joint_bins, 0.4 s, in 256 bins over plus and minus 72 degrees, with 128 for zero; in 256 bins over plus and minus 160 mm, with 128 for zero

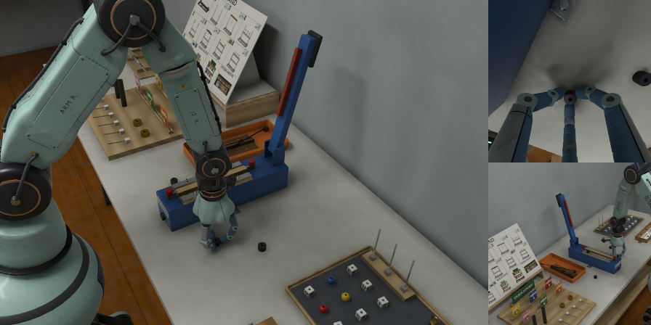R joints 10 27 131 6 14 69, 334 -67 17, 0 0 -100, 9 -100 0, 21, tips 0 -18 147, 17 9 147, -17 9 147. Torso joints 268. Base. Camera 13 -769 863, 39 68 -62, 87 -49 0

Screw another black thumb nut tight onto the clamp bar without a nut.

128 128 128 128 128 128 3 128 131 128 125 127 127 131 127 127 128 128 128 128
